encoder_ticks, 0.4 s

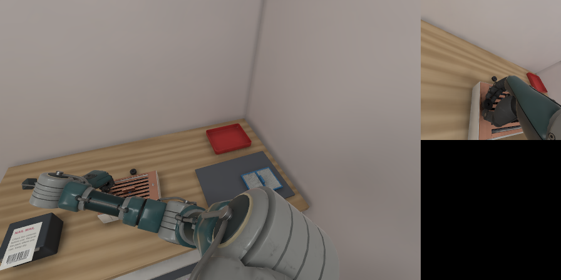R joints 31 13 -20 84 -17 -107 80, 587 -240 85, 0 -1 -100, 29 -96 1, 22, tips 15 26 124, 24 64 125, 6 63 126, -10 40 66, -21 39 59. Torso joints 747. Base. Head -64 44. Camera 89 -77 693, 31 -65 -69, -90 -43 0
2400,2196,1819,3009,1853,831,2955,22,15,26,124,24,64,125,6,63,126,-10,40,66,-21,39,59,747,0,0,2048,1315,2546

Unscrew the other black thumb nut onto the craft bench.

2327,2329,1800,3135,2057,1035,2678,6,16,36,122,23,61,124,6,57,124,-10,40,64,-21,39,57,748,0,0,2048,1315,2546
